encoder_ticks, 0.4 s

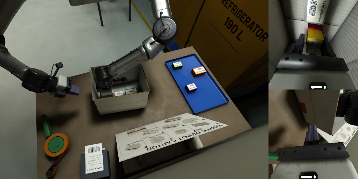R joints 17 57 -37 113 87 -60 38, 414 -237 186, 9 66 -74, 10 74 67, 0. L joints 66 -1 -111 79 69 -66 -10, 412 -101 70, 0 -3 -100, 99 -14 0, 50. Torso joints 481. Base. Camera 820 -102 808, -46 18 -87, 33 94 2
2245,2694,1632,3338,3033,1363,2484,0,2802,2038,790,2950,2833,1302,1938,50,481,0,0,2048

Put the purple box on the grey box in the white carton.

2246,2694,1632,3338,3034,1363,2485,0,2916,2071,847,3091,2905,1217,1993,50,481,0,0,2048
